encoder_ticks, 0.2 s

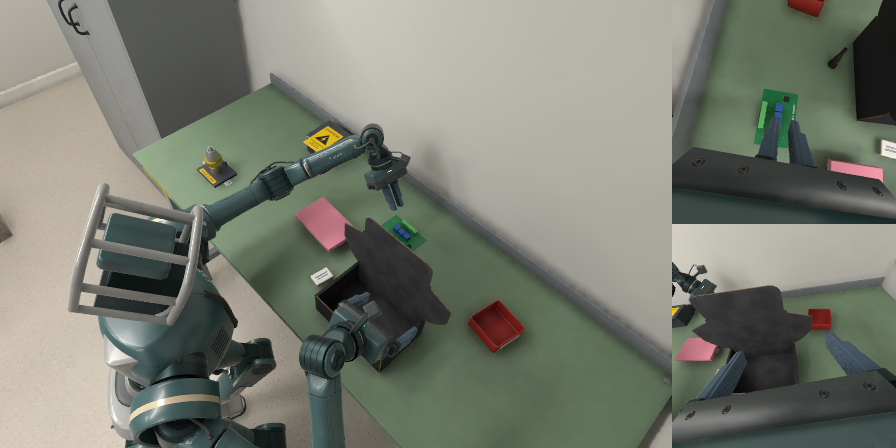R joints 78 41 -31 119 -110 91 26, 481 -141 285, 72 47 -51, 57 -82 6, 110. L joints 80 32 -39 49 -99 96 -53, 645 268 116, 24 -53 -81, -91 -41 -1, 14. Torso joints 278. Base. Camera 288 -538 1136, 13 60 -79, 98 -22 0
2938,2517,1699,3402,802,3085,2346,110,2963,2408,1605,2605,922,3145,1446,14,278,0,0,2048

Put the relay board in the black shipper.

2938,2518,1700,3402,802,3085,2346,110,2906,2421,1603,2641,918,3095,1461,28,278,0,0,2048
